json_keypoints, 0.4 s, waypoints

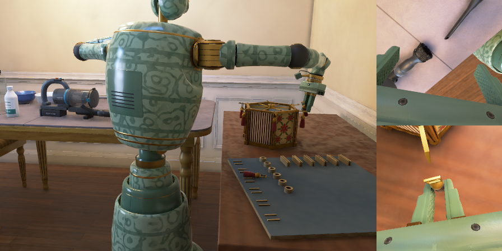R 513 -477 128, -21 12 -97, 50 86 -1, 15. L 341 392 241, 1 0 -100, -50 -87 0, 110. Base. Camera -1012 -920 435, 79 56 -25, 58 -81 1
{"right": {"points": [538.8, -490.9, 244.6, 504.2, -491.9, 128.4, 522.0, -461.3, 128.2]}, "left": {"points": [339.6, 392.8, 361.3, 308.2, 335.8, 241.3, 373.0, 448.5, 241.4]}, "base": [0.0, 0.0, 0.000]}

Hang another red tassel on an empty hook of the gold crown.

{"right": {"points": [536.3, -488.6, 244.3, 502.4, -487.8, 128.1, 518.3, -460.6, 127.9]}, "left": {"points": [339.9, 391.9, 360.9, 309.6, 335.3, 240.5, 373.4, 448.5, 241.3]}, "base": [0.1, -0.3, 0.001]}
